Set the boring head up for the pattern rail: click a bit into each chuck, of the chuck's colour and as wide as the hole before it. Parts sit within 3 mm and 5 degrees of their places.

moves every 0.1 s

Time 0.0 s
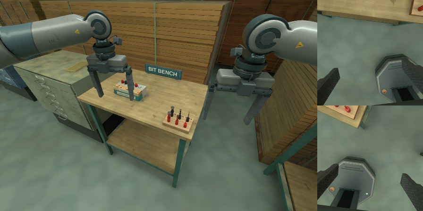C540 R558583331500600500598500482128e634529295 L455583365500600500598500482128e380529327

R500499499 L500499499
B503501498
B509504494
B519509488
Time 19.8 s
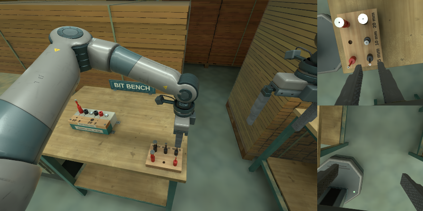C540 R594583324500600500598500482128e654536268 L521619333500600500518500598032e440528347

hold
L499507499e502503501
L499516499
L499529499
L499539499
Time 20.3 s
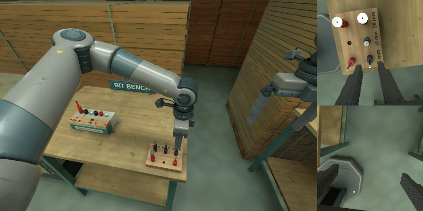C540 R594583324500600500598500482128e654536268 L521624333500600500518500598032e441531348

L498544499
L498543499
L499535499
L499525499e505516502
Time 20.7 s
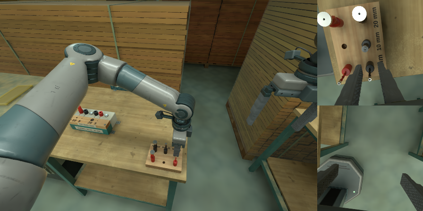C540 R594583324500600500598500482128e654536268 L521638333500600499518501598032e443540349

L499514499
hold
hold
L499499499501500500468
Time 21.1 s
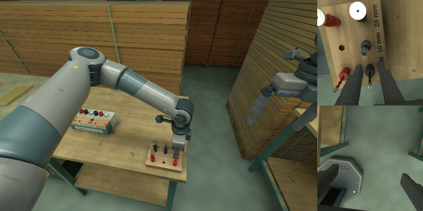C540 R594583324500600500598500482128e654536268 L521642333500600500518500598032e444542350

hold
hold
hold
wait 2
L499487499
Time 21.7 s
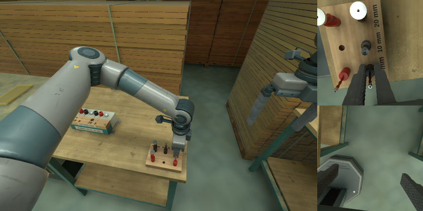C540 R594583324500600500598500482128e654536268 L521642333500600500518500598017e444542349

L499474499
L499455500
L498443500
L494437502e485461492
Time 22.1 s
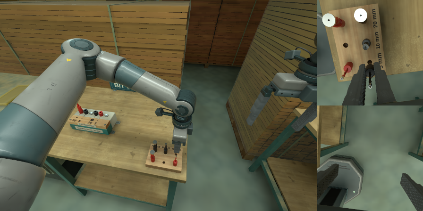C540 R594583324500600500598500482128e654536268 L521630333500600501518499598017e442534348

L486438505e478463491
L472447511e465469490
L458457518e451479490
L446470523e441489489
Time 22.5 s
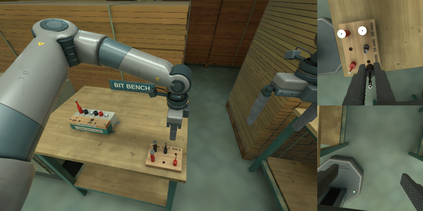C540 R594583324499600500598501482128e654536268 L513611337500600501518499598017e431523345

L440479526e437498488
L437487528e437502486
L436491528e438504483
L436494528e440506481
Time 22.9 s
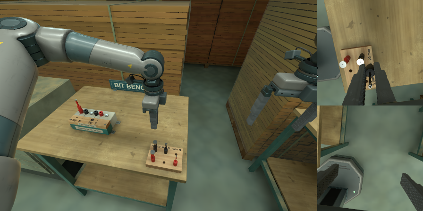C540 R594583324500600500598500482128e655536268 L493606346501600500518500598017e409522340

L436494529e444507479
L436494529
L436494529
L436494529
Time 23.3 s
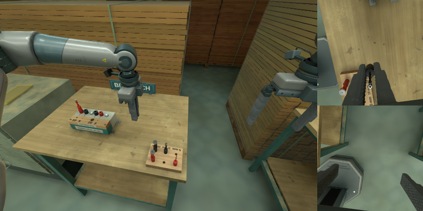C540 R594583324500600500598500482128e655536268 L475604355501600500518500598017e390525332

L436494528
L436494528e462509476
L436494528e467508477
L437494529e471506478
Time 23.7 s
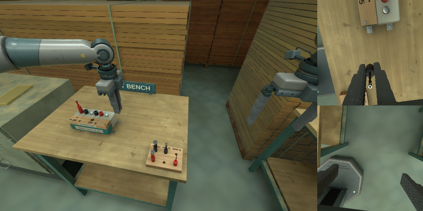C540 R594583324500600500598500482128e655536268 L451602366501600500518500598017e376529324

L437495529
L437494529
L436494528
L436494528
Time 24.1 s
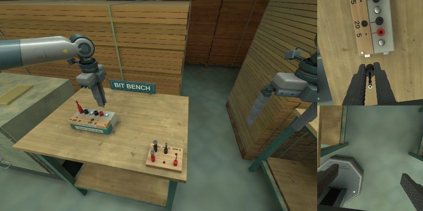C540 R594583324500600500598500482128e655536268 L429601377501600500518500598017e368532317

L437494528500500501500e489505490
L437496529e493505494
L438499528e496504497
L443506526e498507500
